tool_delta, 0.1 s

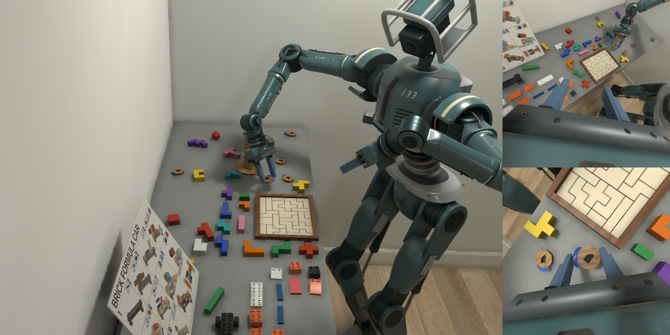R 96 1083 1806, 33 90 -29, -67 0 -75, 48. L 289 741 1312, -50 71 50, 71 0 70, 62. Base. Camera 1135, 2 50 87, 100 -3 0

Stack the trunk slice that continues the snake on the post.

R507500480492500517490 L500500500 B500500500
